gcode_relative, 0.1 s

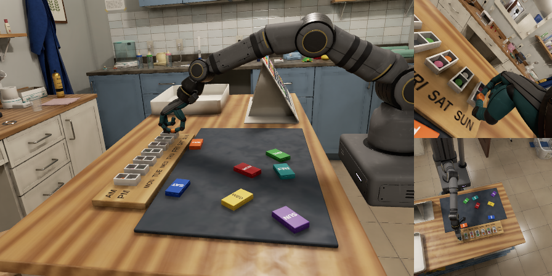R 687 -44 30, 0 0 -100, 100 -8 0, 6, tips 15 25 90, 15 50 92, 6 37 57. Base. Camera 417 822 332, 17 -92 -34, -99 -16 -6

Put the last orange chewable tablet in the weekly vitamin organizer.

G91 G1 X0.0 Y0.0 Z0.0 A0.0 B0.0 C0.0 S6.6
M100 (index) 0.1 2.0 0.0
